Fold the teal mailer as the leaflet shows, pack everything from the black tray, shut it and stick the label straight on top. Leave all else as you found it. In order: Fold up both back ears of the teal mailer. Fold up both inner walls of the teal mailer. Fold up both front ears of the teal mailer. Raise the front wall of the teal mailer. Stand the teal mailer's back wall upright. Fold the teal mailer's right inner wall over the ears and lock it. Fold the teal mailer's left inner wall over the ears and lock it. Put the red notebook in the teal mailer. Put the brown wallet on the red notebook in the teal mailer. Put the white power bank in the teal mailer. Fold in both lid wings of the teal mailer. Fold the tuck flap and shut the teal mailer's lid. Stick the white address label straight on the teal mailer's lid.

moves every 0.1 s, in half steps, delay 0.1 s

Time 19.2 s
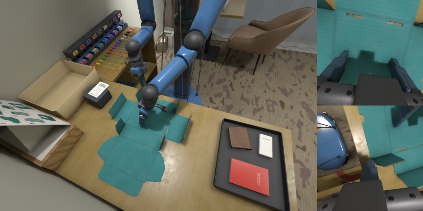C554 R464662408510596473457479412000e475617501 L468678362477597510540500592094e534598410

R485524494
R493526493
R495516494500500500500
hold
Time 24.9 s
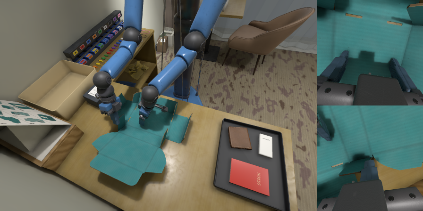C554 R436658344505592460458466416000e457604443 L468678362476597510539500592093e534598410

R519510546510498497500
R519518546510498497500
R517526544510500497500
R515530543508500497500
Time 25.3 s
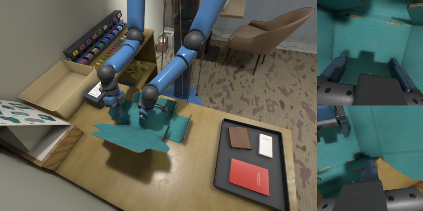C554 R441659355507593465458470414000e460608450 L468678362476597510539500592093e534598410

R512534537508498497500
R509536529508498497500 L504518504
R506534517 L506502503
R501528508 L508476501
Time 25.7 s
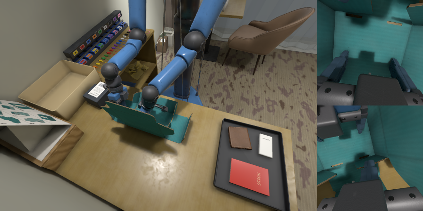C554 R443661361509594467459473413000e462611455 L469678362477597510540500592094e535599411

R500524502 L506428495
L513394493500500500478
L546400493498498500500
L582426493494496499500
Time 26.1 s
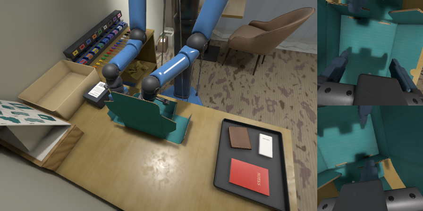C554 R443663361509594468459474413000e462611456 L473659361476597509539501592084e541604415

L614460494492496499500
L628488494490496499500
L626502493490496497500
L610508490492496497500
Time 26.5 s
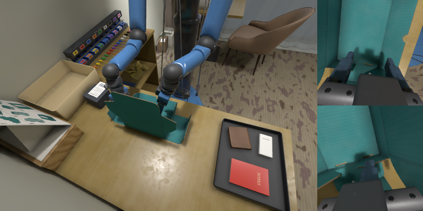C554 R443663361509594468459474413000e462611456 L500653360476597500536508593072e556612425

L565514489496498498500
L521518488
L501514490
hold
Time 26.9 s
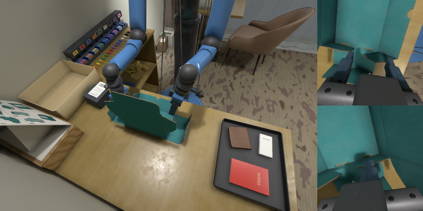C554 R443663361509594468459474413000e462611456 L508656358477597498536510593072e560613427

R500514498502500500500
hold
L500502498
hold
L500504496
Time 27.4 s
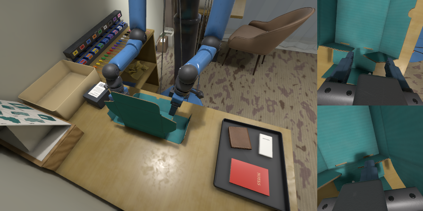C554 R443663361509594468459474413000e462611455 L508656358477597498536510593072e560613427

hold
hold
hold
L498506498
L498510496500498500500
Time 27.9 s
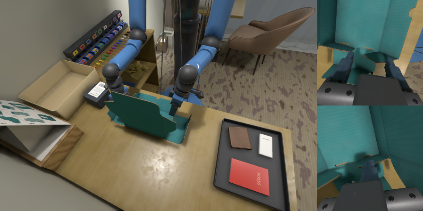C554 R443663361509594468459474413000e462611455 L508656358477597498536510593072e560613427

L495516492
L492518485502500498500
L487520473504500498500
L484522461506500497500
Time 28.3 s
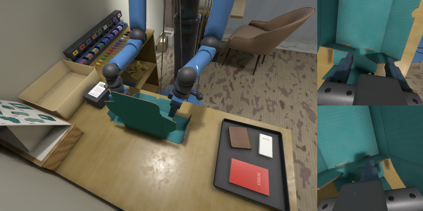C554 R443663361509594467459473413000e462611455 L506657355478597500535508593072e558612424

L483526458506500497500
L486530459504502498500
L488532463504502498500
L488534467
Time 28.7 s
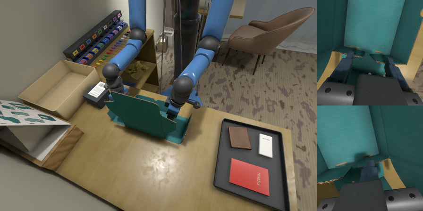C554 R443663361509594468459474413000e462611455 L503660346479598505536503593071e553607413

L491532475502502500500
L494528485
L494520497500500498500
L488518501
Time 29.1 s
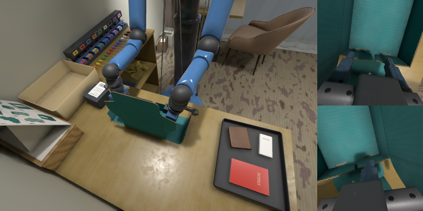C554 R443663361509594467459474413000e462611455 L501662343480598506536501593070e551604409

L484518504
R498510498 L482520504
R498494500 L486522503
R496474504502504498500 L492522503
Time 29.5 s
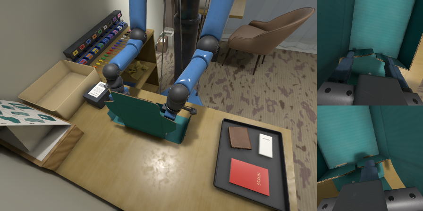C554 R443661361509594468459474413000e462611456 L499662343480598505536503593071e550604409

R485458510501524494500
R474456517503546488500
R464474522504560483500 L500522504
R456496523504566483500
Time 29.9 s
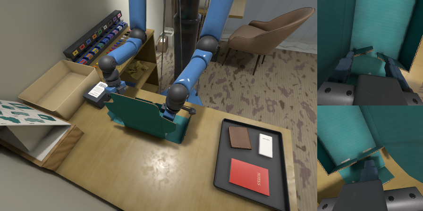C554 R438653366507594467433480429000e461612458 L499662343479598504536503593071e550604409

R454508523504568481500
R456508523504570481500
R456506523506570481500
R456506523506570481500
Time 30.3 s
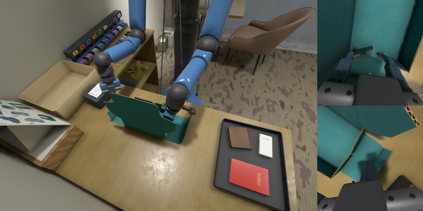C554 R429654372502595468404493473000e460613461 L499662343479598504536503593071e550604410

R456506523504570483500
R458510525504568483500
R464528520506562485500
R471548515511550491500
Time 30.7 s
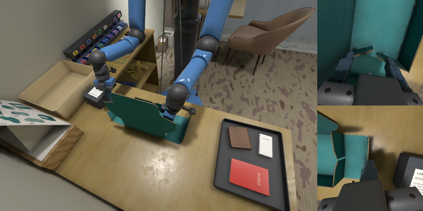C554 R420657377498596471403506524000e459613463 L499662343479598504536503593071e550604410

R490572503512528499500
R509590493513510507500
R521584488511502511500
R525564487507498511500
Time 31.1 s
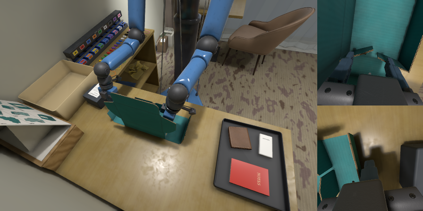C554 R421674377492598480407500537000e459612461 L499662343479598504536503593071e550604410

R517540490
R507520493502500502500
R507508493
R513508493
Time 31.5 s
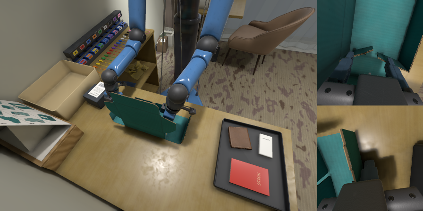C554 R423679376489598482407496537000e460612459 L498662343479598504536503593071e550604409

R513508493
hold
hold
hold
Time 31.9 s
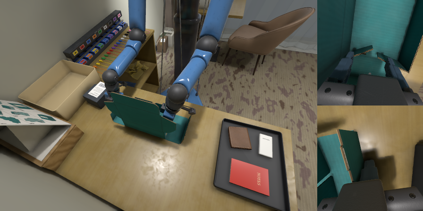C554 R424679376488598482407496537000e460612459 L498662343480598504536503593071e550604409

hold
hold
R505502493
R505496493498500496500
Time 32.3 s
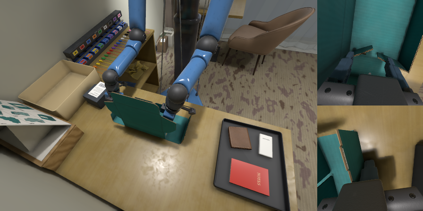C554 R425679376489598482407496537000e461612459 L498662343480598504536503593071e550604409

R503482494497500492500
R503470494494500485514
R503464494489500471500
R502464496484500461535
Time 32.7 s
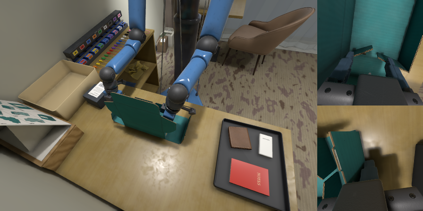C554 R426673376501597477407509537000e459612460 L499662343480598505536503593072e550604409

R503468494483500458500 L500522502
R509476493483500458540
R521480488483500458500
R534484482485500457500
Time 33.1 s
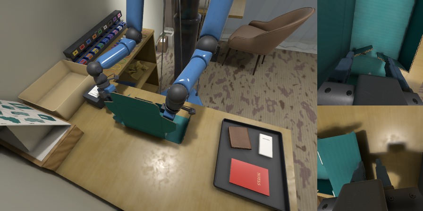C554 R427667375531588465416542533039e454612461 L498662343480598505536503593071e550604409

R546484479488500467500
R554482474492500479500
R556486474
R556488474500500496500
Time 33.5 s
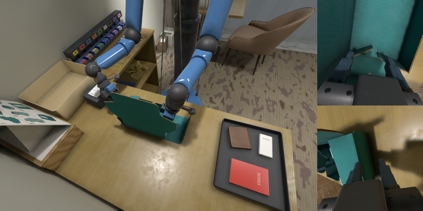C554 R438662370545579459425558530040e455612461 L498662343479598505536503593072e550604409

R552494476
R544500479
R531502485
R519502490
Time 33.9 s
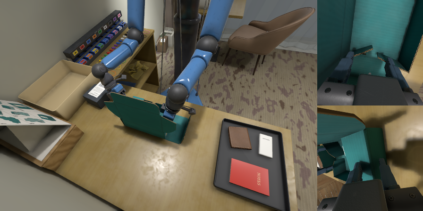C554 R448661367546579459425559530040e458612461 L498662343479598505536503593072e550604409

R509502493
hold
hold
hold
R500504496501500506500
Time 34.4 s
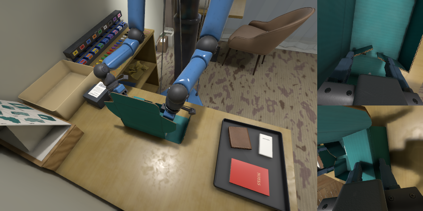C554 R449661366546579459425559530040e458612461 L498662343479598505536503593072e550604409

R499506494502502516500
R501510494505504528500
R503512494506504540500
R503516494505506548500
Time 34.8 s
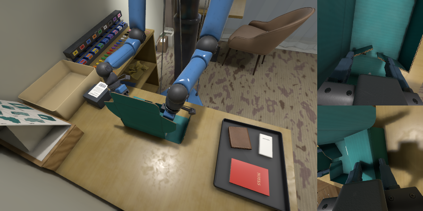C554 R449662366532586460417545532040e462613463 L498662343479598505536503593072e550604409

R501518492502506552500
R499522492494506553497
R497528492485506550489
R491534495482502542500
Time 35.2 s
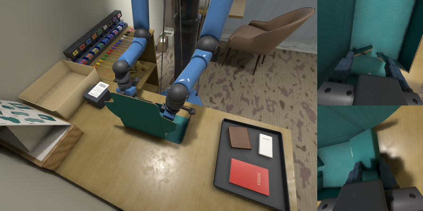C554 R449665365494590458407511536040e469616469 L498662343479598505536503593072e550604409

R488536499485500534490
R484534502491500525490
R482532504496500517483 L500518502
R482528504499500508500 L500500502
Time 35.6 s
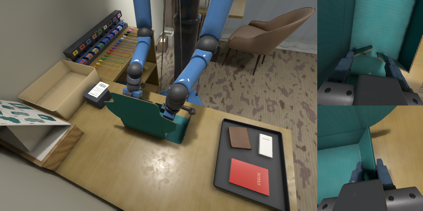C554 R447670365473581448407493536031e471617475 L498662343479598505536503593072e550604409

R484520504500500504500 L502480502
R490516501502502504500 L498460500
L498454500
L500472500
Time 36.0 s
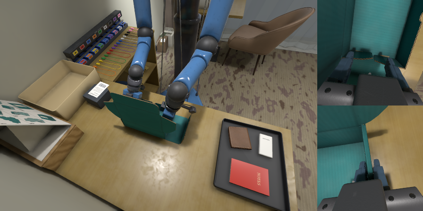C554 R445672366472580447407491536018e471617475 L498656344480598506536502593072e549604409

hold
hold
hold
hold
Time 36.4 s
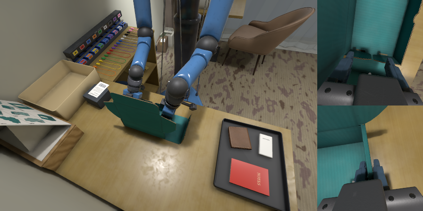C554 R445672366471580447407491536017e471617475 L499654344480598506536501593072e549604409

L500500498
hold
hold
hold
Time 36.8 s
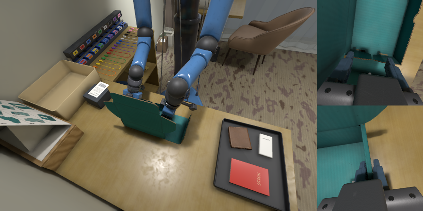C554 R445672366471580448407490536017e471617475 L499654344480598506536501593072e549604409

hold
hold
R498518500 L508502497500490502460
R498528502 L517502494500474502460
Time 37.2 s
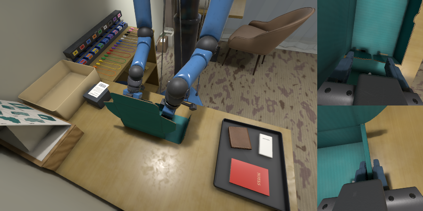C554 R445673366471580448407490536017e471617475 L499654344480598506535502594072e550604410

R498532502502500502506 L531502489502456504460
R498540502 L542504483505440506500
R498544502 L546506481505432506500
R498550500500500502509 L546508479504428504460
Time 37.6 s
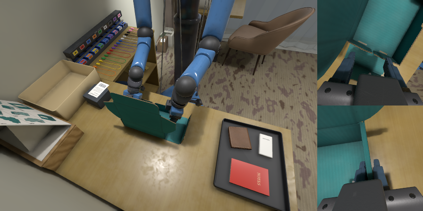C554 R445674366471581449407490536018e470616473 L507654342476597499498500600051e556607414

R498548500 L548508477504428504460
R498546500 L550506477505428506469
R498546500 L550506477505428506500
L550508477504428504500
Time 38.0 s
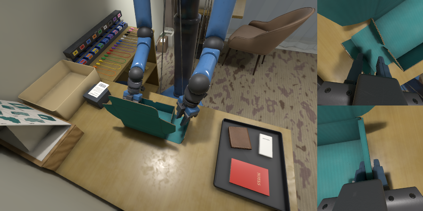C554 R445675366472582450407490536018e470616473 L518654338475596488445496584027e561611419

R496544498 L548508477504430504500
L546508479505434506500
L536506482502450504500
R496540498494502505510 L523506486502468502500
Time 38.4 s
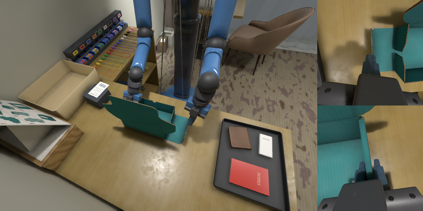C554 R445676366473582450407490535018e470616473 L529655335480596479412492546000e564612422

R496518498 L509504487502484500500
R496496498
R496490496
hold
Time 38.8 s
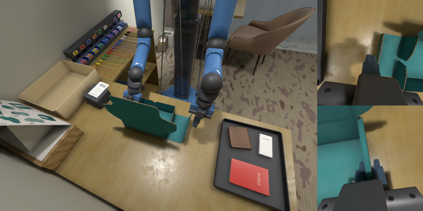C554 R445675366472583451407490536027e471617474 L531656333482596478407491536000e565613422

R498498502 L500498504
hold
hold
R500502498498500500500
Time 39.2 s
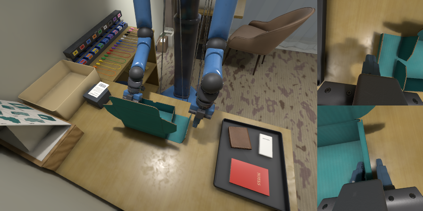C554 R445674366471581449407489536028e471617475 L531655334482596478407491537000e565612422

hold
hold
R498502500
hold
hold
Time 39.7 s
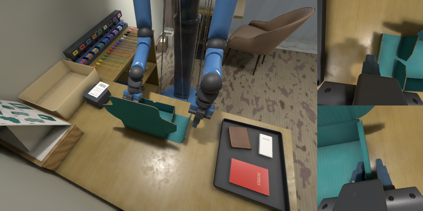C554 R445674366471581449407490536028e471617475 L531656333482596478407491537000e564612422

L500500502
L500498502
hold
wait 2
L498520502502500498500
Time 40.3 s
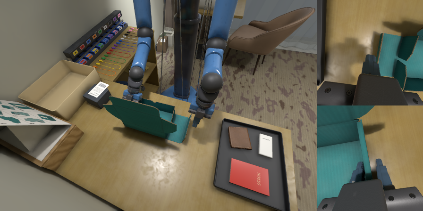C554 R445674366471581449407490537028e471617475 L531655334482596478407491537000e565612422

R500504500 L498542504503498494500
R500514496500498500500 L495568509505498489500
R501526494500496500500 L489586511505498487500
R499526494 L479584510501498486500
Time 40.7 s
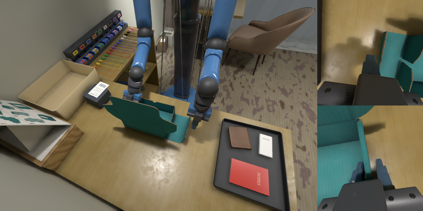C554 R445675366471581448407490536028e470616474 L530667335488597480407496535000e563612422

L471568507499498486500
L478544504499500490500
L490522499
R496522496496500502500 L490508499500500500500
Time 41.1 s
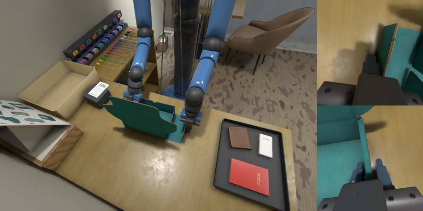C554 R446675366472582449407490535028e470616474 L526679337496598479406504535000e560611421

L486506501
L486506501
hold
hold
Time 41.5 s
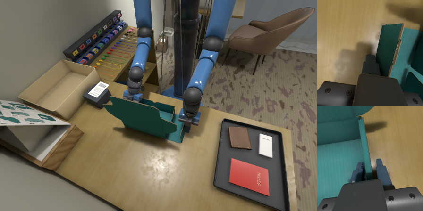C554 R446675366473582449406490534028e470616474 L525679338497598479406504535000e560612422

hold
hold
L494502499
L494496499502500504500
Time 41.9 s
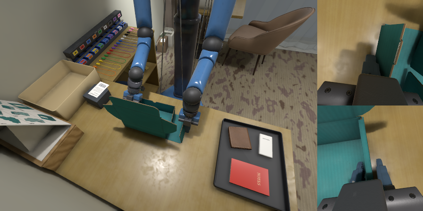C554 R446675366473582449406490534028e470616473 L525679338497598479406504535000e560612422

L494482499503498510500
L492470501506498515514
L494466501511500527500
L494466499514500539535
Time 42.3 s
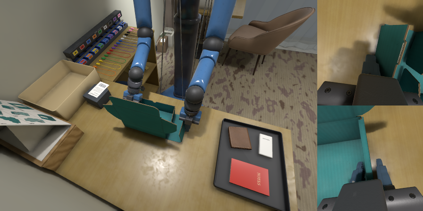C554 R446675366473582449406490534028e470616474 L524674338488598482406495534000e562612422

L492470499517500542500
L484476502517500544528
L471482507517500544500
L461486508514500541500
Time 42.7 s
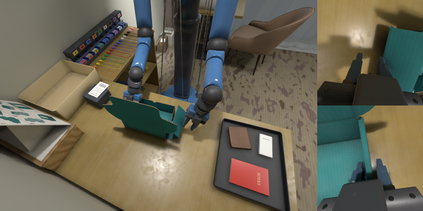C554 R446675366473582449406490534028e470616474 L523667339458590493413462531040e566612420

L453482511512500533500
L445480514508500521500
L443480516503500512500
L445484516
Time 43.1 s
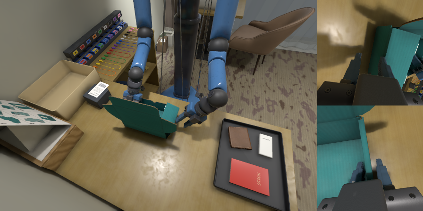C554 R445675366473582449406490534028e470616474 L512663343440580499423442528040e566612420

L449492515502500500500
L453500513
L464502506
L478502502
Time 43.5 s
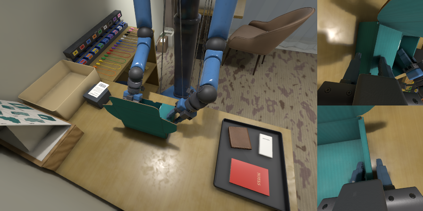C554 R446675366473582449406490534028e470616473 L502661347439579500424441527041e563612422

L490502499
L494504497
hold
hold
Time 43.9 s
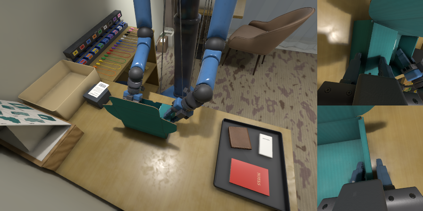C554 R446675366473582449406490534028e470616473 L501661347439579500424441527041e563612422

L496504496497500494500
L496506496493498487500
L494510497484498478500
L493514495477496468500
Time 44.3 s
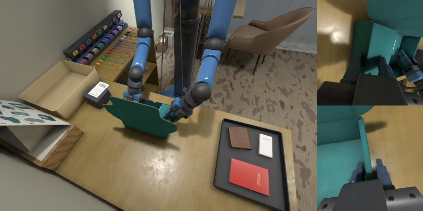C554 R446675366473582449406490534028e470616474 L500661347445583495420448529041e562613424

L493516495472494461500
L493518495468494459500
L493522493462494464497
L497528492457494472488
